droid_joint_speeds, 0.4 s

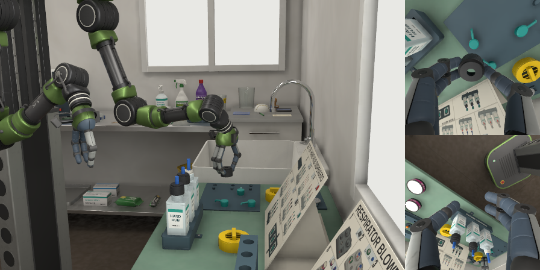R joints -13 -12 140 -23 -94 -151, 391 -195 282, 0 0 -100, -91 42 0, 41, tips 0 -30 145, 12 29 147, -12 28 146. L joints 1 15 86 -36 -85 -114, 582 294 153, -1 -1 -100, 35 94 -1, 34, tips 0 25 145, 12 -26 147, -12 -25 146. Torso joints 759. Base. Camera 1266 -1051 592, -49 85 -20, 87 50 -2

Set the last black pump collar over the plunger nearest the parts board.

[0.00, 0.00, 0.00, 0.00, 0.00, 0.00, 0.67, 0.000, 0.000, 0.000, 0.000, 0.000, 0.000, 0.000, 0.000, 0.000, -0.47, -0.06, 0.63, -0.09, -0.59, -0.13, 0.85, 0.000, 0.000, 0.000, 0.000, 0.000, 0.000, 0.000, 0.000, 0.000, 0.000, 0.000, 0.000, 0.000]
